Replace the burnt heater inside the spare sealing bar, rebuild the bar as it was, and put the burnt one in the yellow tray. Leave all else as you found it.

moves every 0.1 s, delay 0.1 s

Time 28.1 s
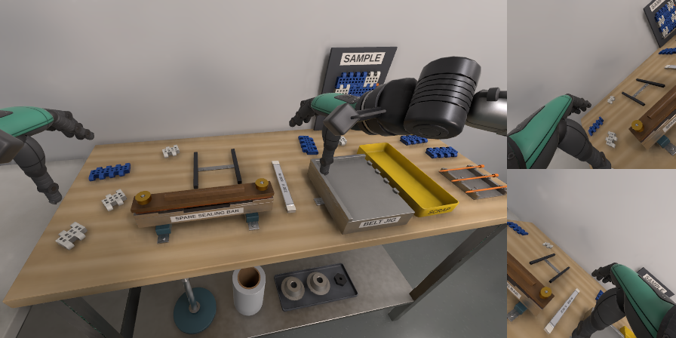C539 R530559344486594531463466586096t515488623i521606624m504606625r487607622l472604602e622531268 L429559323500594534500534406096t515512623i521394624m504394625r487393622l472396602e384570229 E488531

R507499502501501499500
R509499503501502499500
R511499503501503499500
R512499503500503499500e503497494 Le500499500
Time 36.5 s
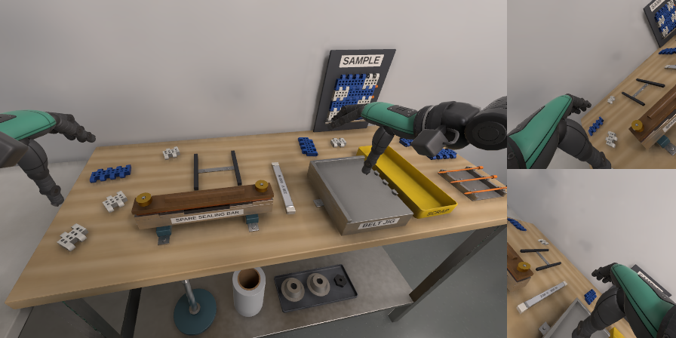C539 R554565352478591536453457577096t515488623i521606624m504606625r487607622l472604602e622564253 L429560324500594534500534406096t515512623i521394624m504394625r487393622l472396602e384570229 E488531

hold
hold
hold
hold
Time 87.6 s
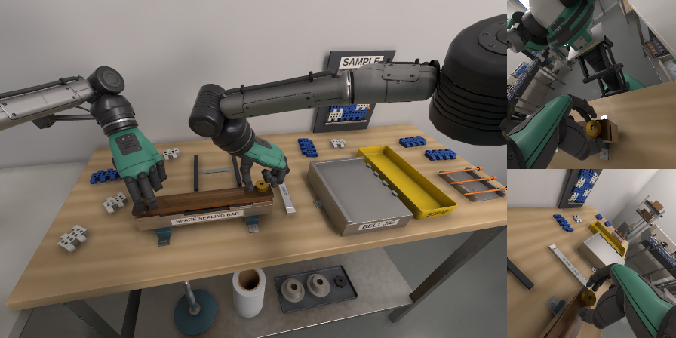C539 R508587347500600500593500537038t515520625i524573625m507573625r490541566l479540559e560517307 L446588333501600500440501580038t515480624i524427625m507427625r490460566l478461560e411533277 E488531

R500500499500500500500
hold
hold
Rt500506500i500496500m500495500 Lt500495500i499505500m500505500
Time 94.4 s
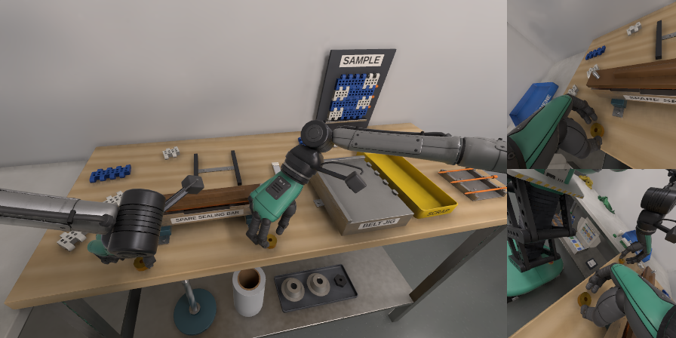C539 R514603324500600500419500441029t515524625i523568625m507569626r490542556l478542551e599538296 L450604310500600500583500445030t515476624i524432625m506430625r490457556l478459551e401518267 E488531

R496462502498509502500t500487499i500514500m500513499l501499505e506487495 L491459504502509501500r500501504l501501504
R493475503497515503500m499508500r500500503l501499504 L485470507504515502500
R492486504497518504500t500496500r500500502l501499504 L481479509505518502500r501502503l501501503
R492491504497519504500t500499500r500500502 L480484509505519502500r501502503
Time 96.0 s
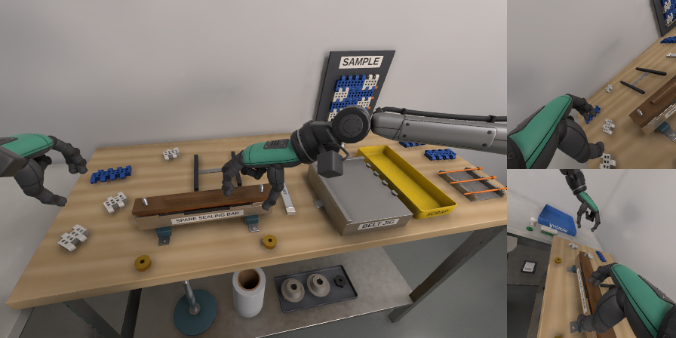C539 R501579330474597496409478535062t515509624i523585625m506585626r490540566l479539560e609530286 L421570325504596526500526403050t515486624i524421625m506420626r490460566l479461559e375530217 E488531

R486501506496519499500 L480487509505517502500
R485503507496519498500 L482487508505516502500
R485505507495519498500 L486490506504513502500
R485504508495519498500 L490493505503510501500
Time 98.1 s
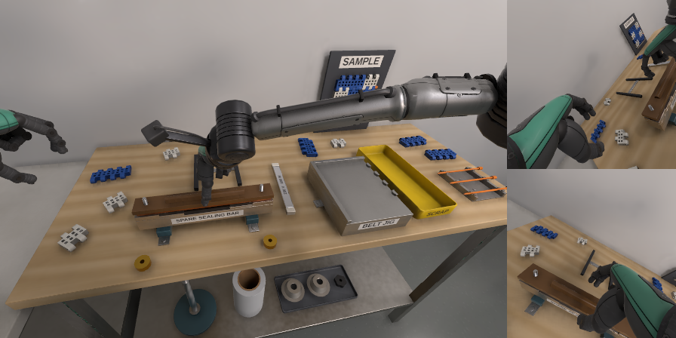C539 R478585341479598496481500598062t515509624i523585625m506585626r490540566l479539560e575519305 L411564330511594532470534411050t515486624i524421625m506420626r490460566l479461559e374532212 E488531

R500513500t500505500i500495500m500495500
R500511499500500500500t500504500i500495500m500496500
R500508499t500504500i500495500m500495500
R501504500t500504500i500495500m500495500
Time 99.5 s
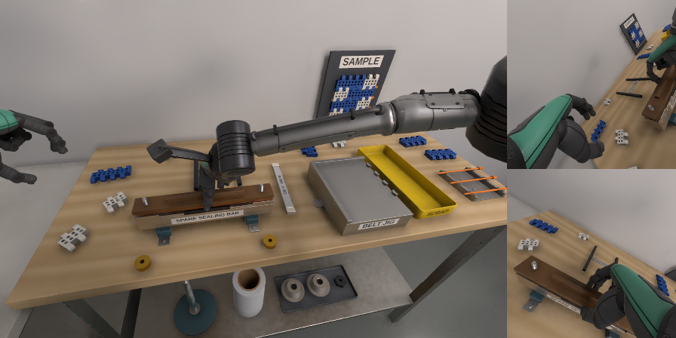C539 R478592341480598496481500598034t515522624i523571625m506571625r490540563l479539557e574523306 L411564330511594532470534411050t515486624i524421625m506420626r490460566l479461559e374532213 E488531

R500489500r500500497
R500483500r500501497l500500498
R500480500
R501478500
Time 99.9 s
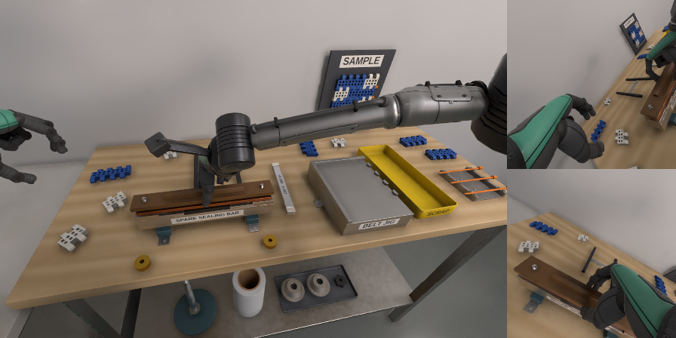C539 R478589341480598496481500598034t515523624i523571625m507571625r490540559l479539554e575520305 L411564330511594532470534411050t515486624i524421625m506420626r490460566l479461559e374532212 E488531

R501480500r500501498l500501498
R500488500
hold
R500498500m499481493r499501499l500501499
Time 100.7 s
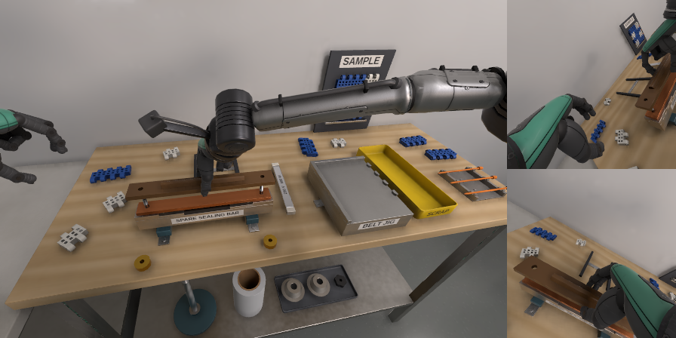C539 R478582341480598496481500598034t515522624i523571625m507571625r490542556l478541551e576518304 L411564330511594532470534411050t515486624i524421625m506420626r490460566l479461559e374532212 E488531

R500498499
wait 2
R499498509
R497498519e493500502
R495499529e489501503
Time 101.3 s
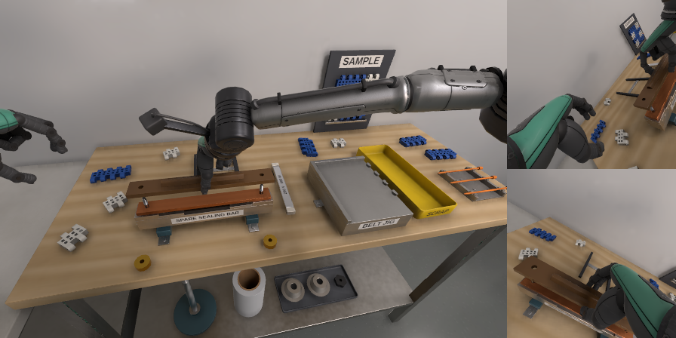C539 R478582342480598496481500598034t515522624i523571625m507571625r490542556l478541551e575518304 L411564330511594532470534411050t515486624i524421625m506420626r490460566l479461559e374532212 E488531

R494500536e487503504
R493502541e482508506
R493507545e480514507
R493512546e476515507
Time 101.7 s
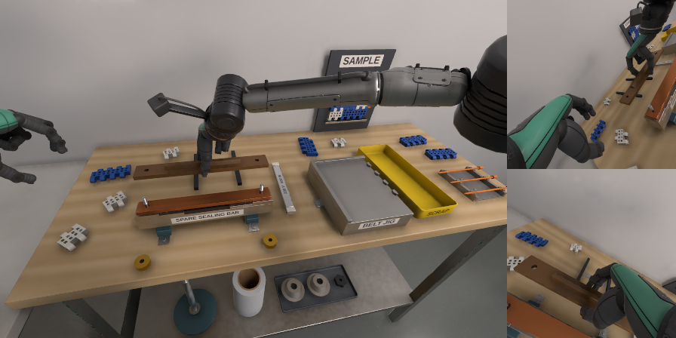C539 R475583359480598496481501598034t515522624i523571625m507571625r490542556l478541551e570520306 L411564330511594532470534411050t515486624i524421625m506420626r490460566l479461559e374532212 E488531

R494519544e475518506
R493522543e472522505
R493524542e468525504
R494524538e468524501
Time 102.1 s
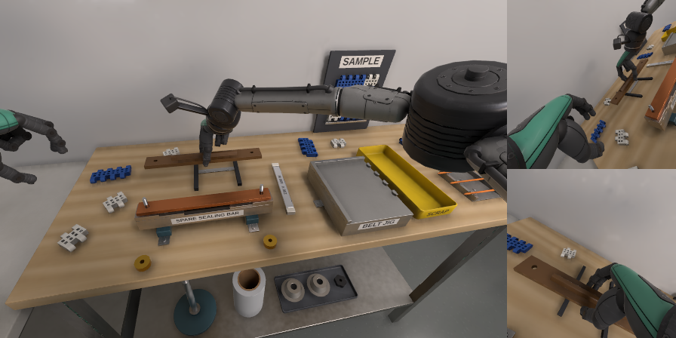C539 R472591378480598495481501598034t515522624i523571625m507571625r490542556l478541551e559528309 L411564330511594532470534411050t515486624i524421625m506420626r490460566l479461559e374532212 E488531

R495524532
R496523521
R498523510
R500519503
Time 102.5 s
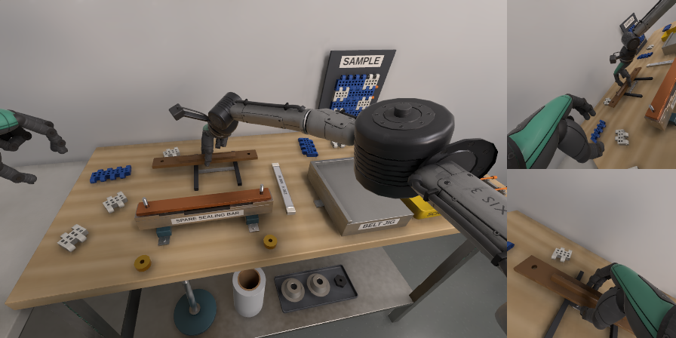C539 R471602389480598495481501598034t515522624i523571625m507571625r490542556l478541551e546538309 L411564330511594532470534411050t515486624i524421625m506420626r490460566l479461559e375532212 E488531

R500513500
R500506499
hold
hold
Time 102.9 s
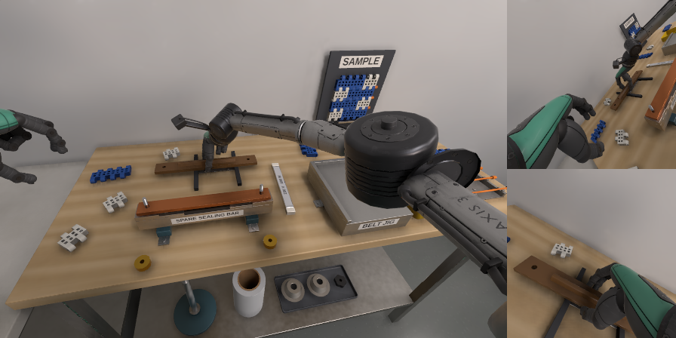C539 R470607390480598496481500598034t515522624i523571625m507571625r490542556l478541551e543542308 L411564330511594532470534411050t515486624i524421625m506420626r490460566l479461559e374532213 E488531

hold
R500499500
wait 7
Rt504534488i499483495m499483493r500501500l500501500
R500501500t502517496i499492498m499491497
R500502500t500499500i499500500m500499500r500499500l500499500
Ri499501500m500501500r500499500l500499500
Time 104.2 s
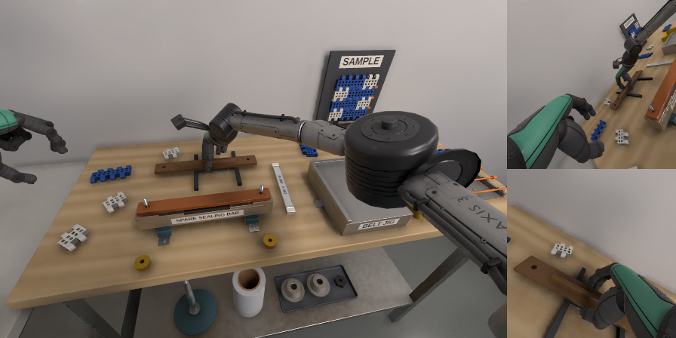C539 R470607390480598496481500598035t516521624i524571625m506571625r490543556l478542551e544542308 L411564330511594532470534411050t515486624i524421625m506420626r490460566l479461559e374532213 E488531

Rt500499500i500502500m500502500
R500502499t500499500i500502500m500503500
R500500500t500498500i500503500m500503500
R500489500t500491500i500509500m500508500r500500503l501499502
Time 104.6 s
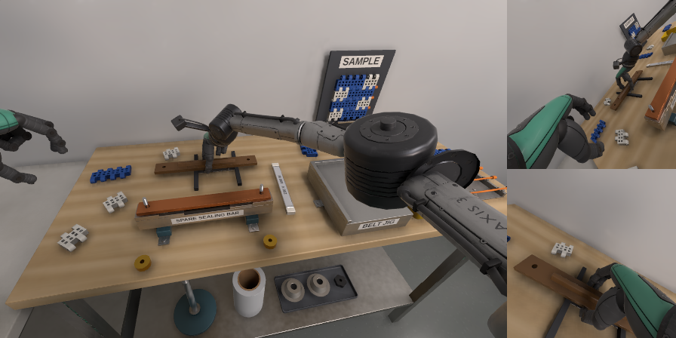C539 R470607390480598496481500598040t516519624i523574625m506574625r490541556l478541551e543542308 L411564330511594532470534411050t515486624i524421625m506420626r490460566l479461559e374532212 E488531

R501477498t500493500r500499504l501499505
R502466490501500499500i501505500r500499507
R503462480501500498500
R505464468500499496500r500500504l500500502e526467501
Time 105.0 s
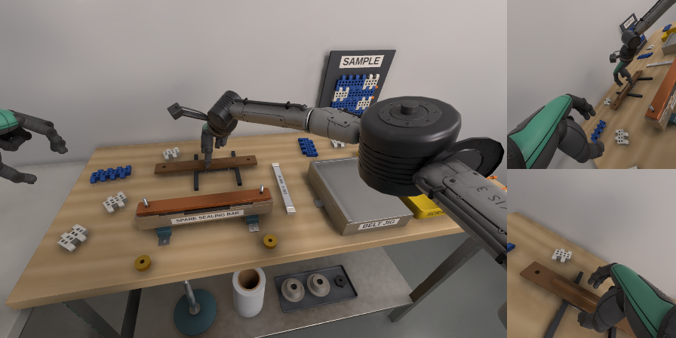C539 R471597387481598497481499598054t515512624i524581625m506581625r490540562l478540556e547537309 L411564330511594532470534411050t515486624i524421625m506420626r490460566l479461559e374532212 E488531

R507469459500499494500r500500502l500500502
R507473454500500494500r500500502
R507476452501500495500t500501500r500500502l500500502
R508486449500500495500l501500501e520478494
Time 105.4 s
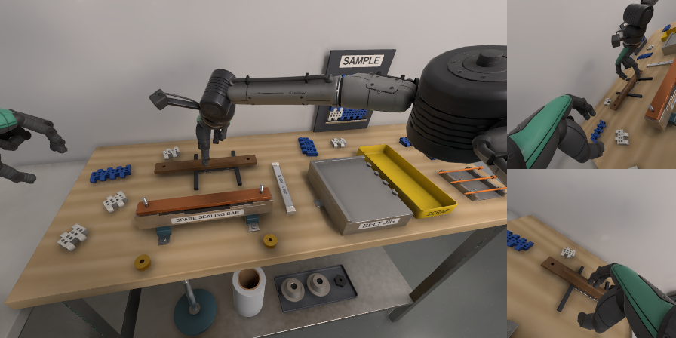C539 R473584370488599498481499598055t515512624i524581625m506581625r490540565l478540558e558524308 L411564330511594532470534411050t515486624i524421625m506420626r490460566l479461559e374532212 E488531

R508497448l501500501e518482494
R508507451499500498500
R507513456l500499501
R506513465
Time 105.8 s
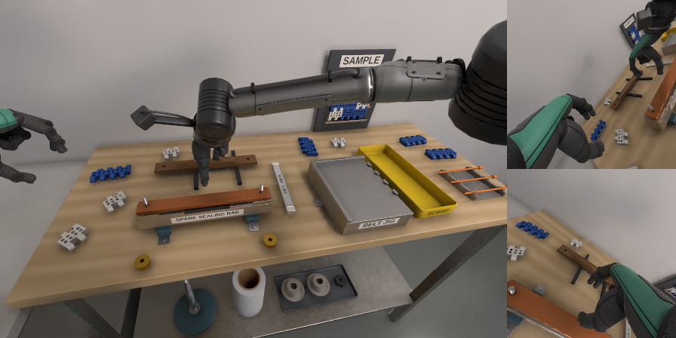C539 R477583350491600499481499598054t515512624i524581625m506581625r490540566l479540559e566517306 L411563330511594532470534411050t515486624i524421625m506420626r490460566l479461559e374532212 E488531

R504510475
R502505487
hold
R500500499
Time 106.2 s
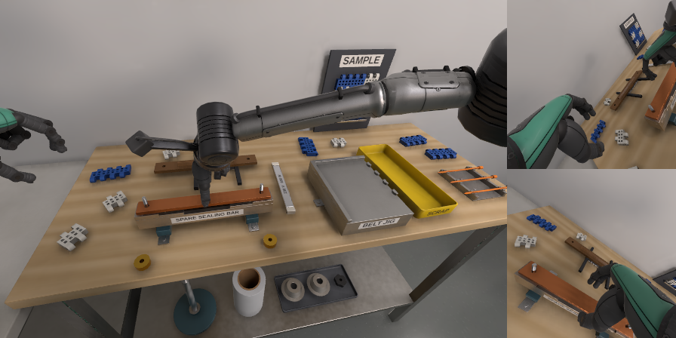C539 R478587341491600499481500598054t515512624i524581625m506581625r490540566l478539560e569517306 L411563330511594532470534411050t515486624i524421625m506420626r490460566l479461559e374532212 E488531

hold
Rt500503500i500497500m500497500
R500504500t500505500i500495500m500495500
R500509500i500495500m500495500
R500513500t499504500i500495500m500495500e498502501
R500513500t499504500i500495500m500495500
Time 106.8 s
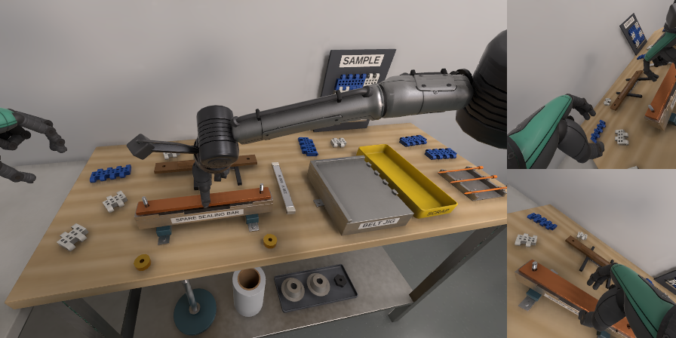C539 R478589341492600498481500598046t516516624i524577625m506577625r490540566l478539560e569518306 L411563330511594532470534411050t515486624i524421625m506420626r490460566l479461559e374532212 E488531

R501511500t500504500i500495500m500495500
R501509500t500504500i500495500m500495500
Rt500504500i500495500m500495500
R500501500t500504500i500495500m500495500
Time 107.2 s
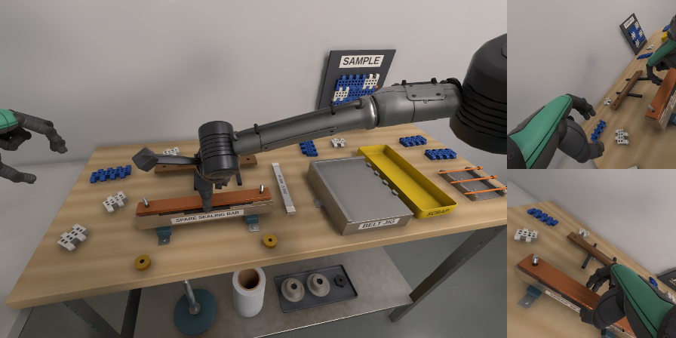C539 R478594341492600498481500598036t515520624i524571625m506571625r490540566l478539560e568520307 L411564330511594532470534411050t515486624i524421625m506420626r490460566l479461559e374532212 E488531

Rt500504500i500495500m500495500
Rt500504500i500499500m500499500
Rt500508498i499496499m500497498
Rt502522494i498490497m499490496r500500497l501501498
Rt504535486i497482494m499483492
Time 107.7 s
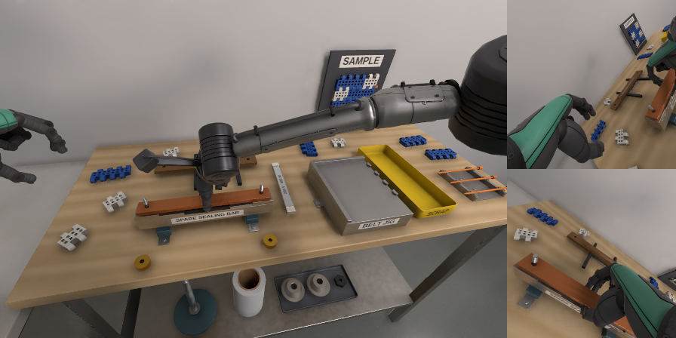C539 R478594341492600498481500598029t515524624i524567625m506568625r490540566l478539560e568520307 L411564330511594532470534411050t515486624i524421625m506420626r490460566l479461559e374532212 E488531

Rt504537485i497481493m499481492r500500497l501501497
Rt504537484i498480493m499481492r500500497l501500497
Rr500500497
Rm500481492r500500497l500500498
Rr500500497l500500498
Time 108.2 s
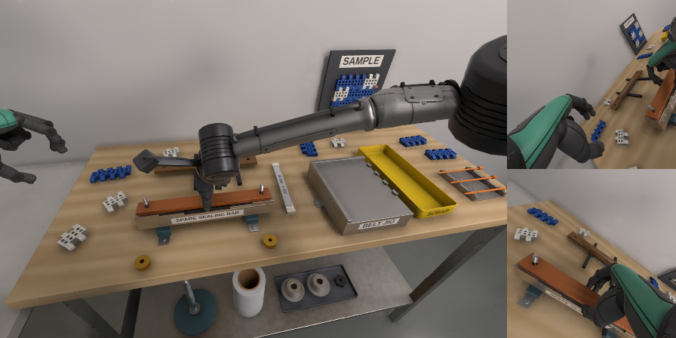C539 R478594341492600498481500598026t515526624i524566625m505567625r490540562l479540556e568520307 L411564330511594532470534411050t515486624i524421625m506420626r490460566l479461559e374532212 E488531

hold
Rr500501497l500501498
hold
hold
Rr500501499l500501498
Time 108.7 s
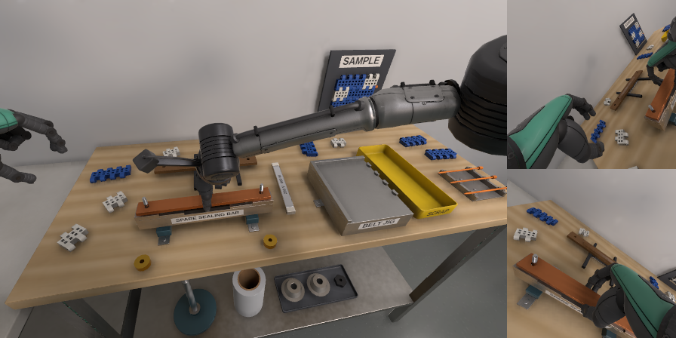C539 R478594341492600498481500598026t515526624i524566625m507567625r490541557l478541552e568520307 L411564330511594532470534411050t515486624i524421625m506420626r490460566l479461559e374532212 E488531

hold
hold
R500499500r499501499l502497502
hold
Rl502498503
Rl501499502
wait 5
R500498500
R500495500
R500489501
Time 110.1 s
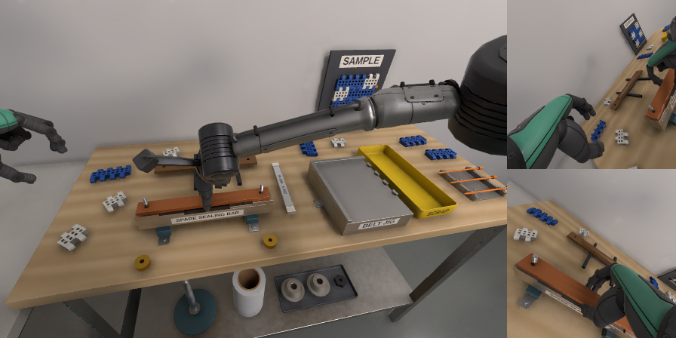C539 R478594341492600498481500598026t515526624i524566625m507567625r490542557l480538554e568520307 L411564330511594532470534411050t515486624i524421625m506420626r490460566l479461559e374532212 E488531

R500484500
R500486500
hold
hold
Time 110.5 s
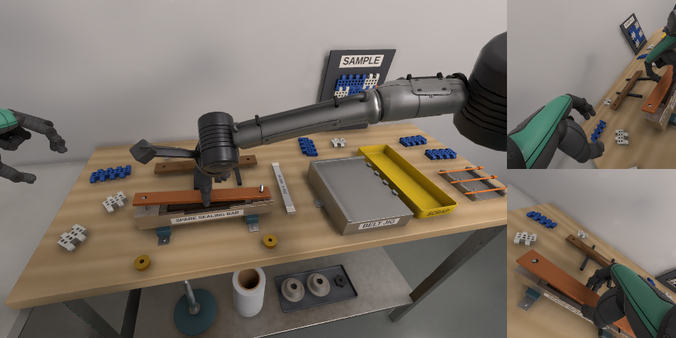C539 R478590341492600498481500598026t515526624i524566625m507567625r490542557l480538554e569519306 L411564330511594532470534411050t515486624i524421625m506420626r490460566l479461559e374532212 E488531

hold
R499497499
hold
R500496498
hold
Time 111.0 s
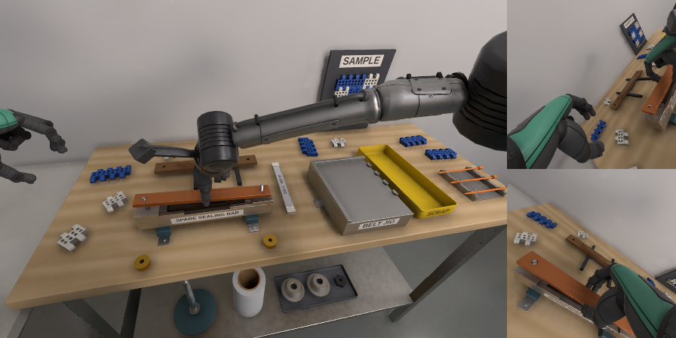C539 R478590341492600498481500598026t515526624i524566625m507566625r490542557l480538554e568519306 L411564330511594532470534411050t515486624i524421625m506420626r490460566l479461559e374532212 E488531

R502496499
R502497500
R502497501
R500497502
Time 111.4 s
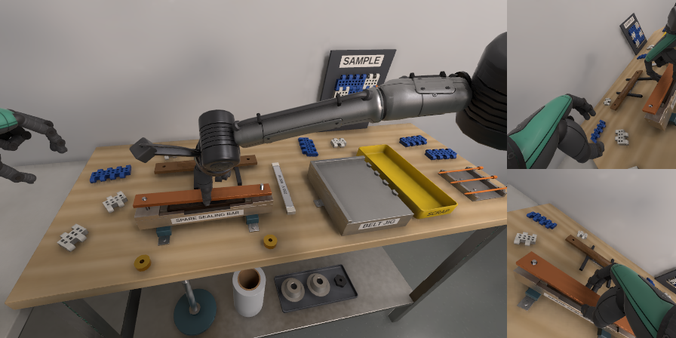C539 R478589341492600498481500598026t515526624i524566625m507567625r490542557l480538554e569519306 L411564330511594532470534411050t515486624i524421625m506420626r490460566l479461559e374532212 E488531

R499497502
R498497501
R499496500
R500496499
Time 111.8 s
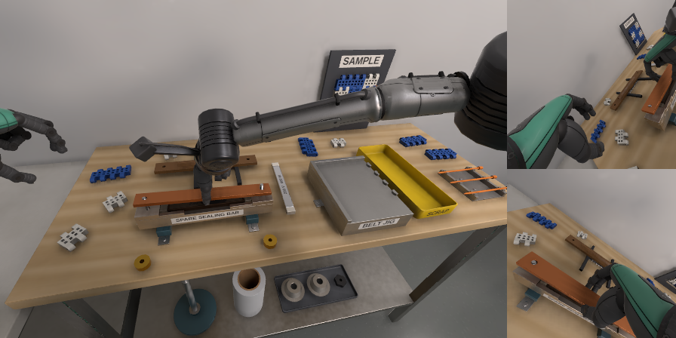C539 R478589341492600498481500598026t515525624i524566625m507566625r490542557l480538554e569519306 L411564330511594532470534411050t515486624i524421625m506420626r490460566l479461559e374532212 E488531

R501495499
R501494499
R500495499
hold
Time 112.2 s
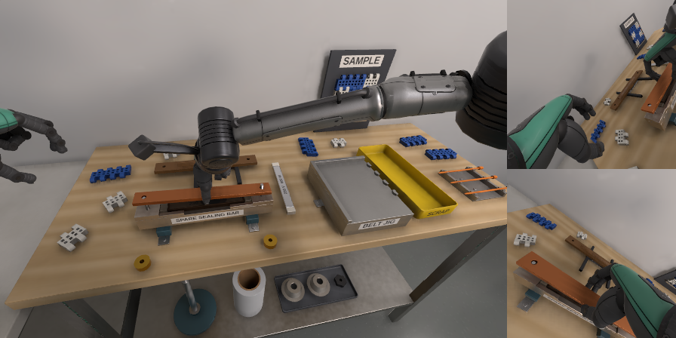C539 R478588341492600498481500598026t515525624i524566625m507566625r490542557l480538554e569518306 L411564330511594532470534411050t515486624i524421625m506420626r490460566l479461559e374532212 E488531

hold
R500492500501500497500
R500486502501500495500
R498481511e492489498
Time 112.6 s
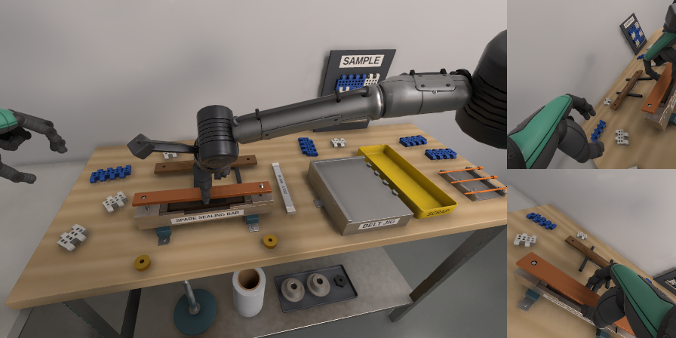C539 R478588341492600498481500598026t515525624i524566625m507566625r490542557l480538554e569518306 L411564330511594532470534411050t515486624i524421625m506420626r490460566l479461559e374532212 E488531

R496478523e491492499
R494485537e488500502
R492498546e483510505
R490514547e478517507
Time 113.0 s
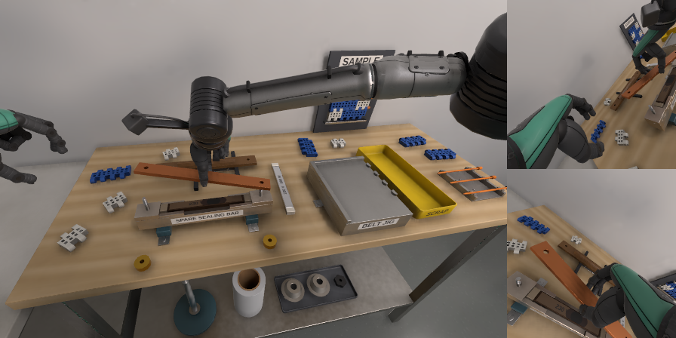C539 R477581350497600499482501598026t519524624i523566625m507562624r490542557l480538554e565516306 L411564330511594532470534411050t515486624i524421625m506420626r490460566l479461559e374532213 E488531

R488525543e478523507
R488534534l500500501e479524506
R495546525t500516492e482526505
R499543514
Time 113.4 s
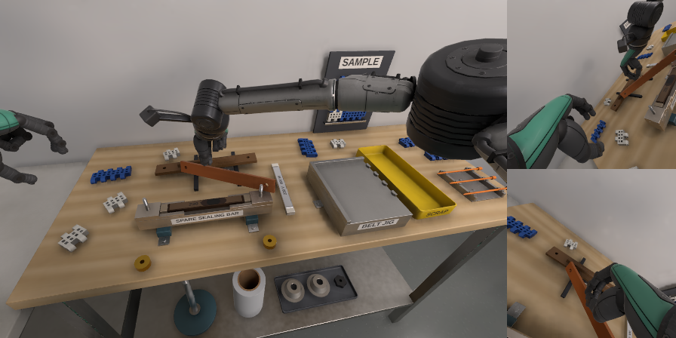C539 R474591368496600499482501598000t518548617i523555622m506550618r490542557l479538554e556524309 L411564330511594532470534411050t515486624i524421625m506420626r490460566l479461559e374532213 E488531

R501530506
R502515501
R500504499
hold
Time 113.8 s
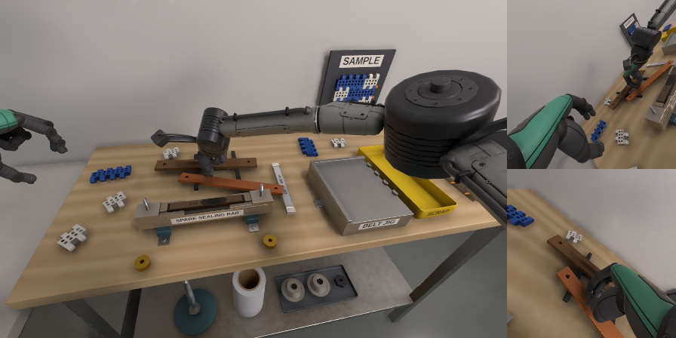C539 R474603372496600499481500598000t518547617i523555622m506549618r490542556l479538554e553531309 L411564330511594532470534411050t515486624i524421625m506420626r490460566l479461559e374532212 E488531

R500500500t500503499i500502501m500507504r500499504l500501503
R500496501t497478507i501514504m501519508r500498509
R501491500t497473507i502519504m501523507
R502489499500502500500t497468506i501521502m500524504l501500502
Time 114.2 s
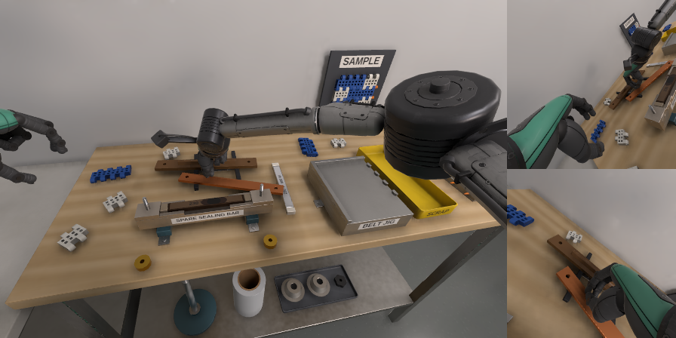C539 R474603372496600499481500598000t518545618i523559623m506556622r490541560l478538557e553531309 L411564330511594532470534411050t515486624i524421625m506420626r490460566l479461559e374532212 E488531

R504490498500504501500t499480502i500514500m500516501r500500502
R507493498500506501500l500500502
R511497499500509501500
R512500498500510501500
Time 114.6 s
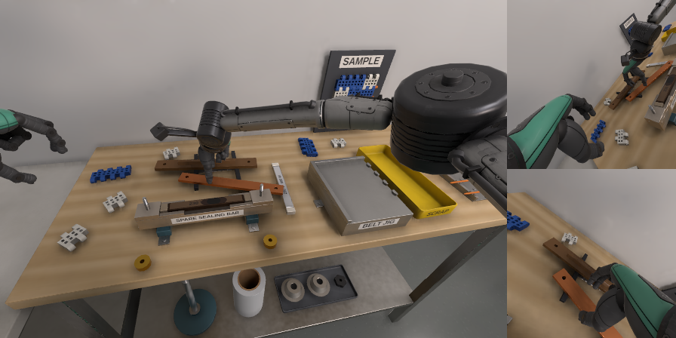C539 R475599371495600499486500599052t515513625i524580625m506580626r490540566l479538559e555529309 L411564330511594532470534411050t515486624i524421625m506420626r490460566l479461559e374532212 E488531

R512501497500511501500
R512500497500511501500
R512500497500511501500
R510500497500509501500e504495499
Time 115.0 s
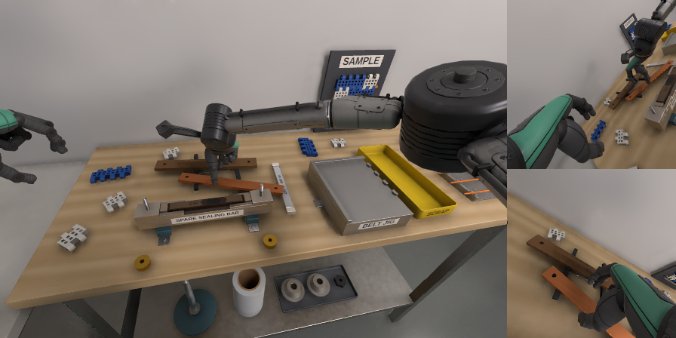C539 R480599370493600500502500600054t515512625i524581625m506581626r490540566l478539560e557528309 L411564330511594532470534411050t515486624i524421625m506420626r490460566l479461559e374532212 E488531

R508500498500508501500
R507499499500506501500
R506500499500504500500
R504500499500503500500
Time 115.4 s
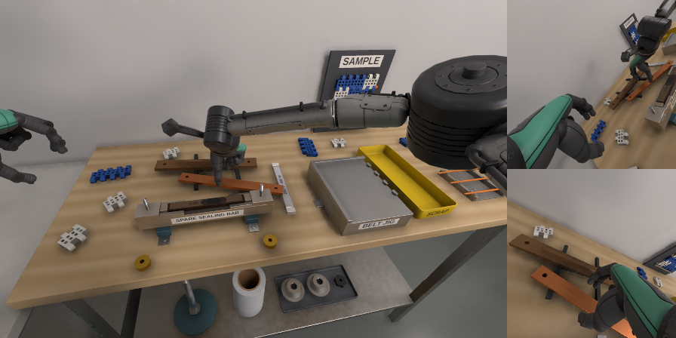C539 R484599370492600502514500599054t515512625i524581625m506581626r490540566l478539560e559527309 L411564330511594532470534411050t515486624i524421625m506420626r490460566l479461559e374532212 E488531

R501500499
hold
hold
R500504500t500502500i500499500m500498500
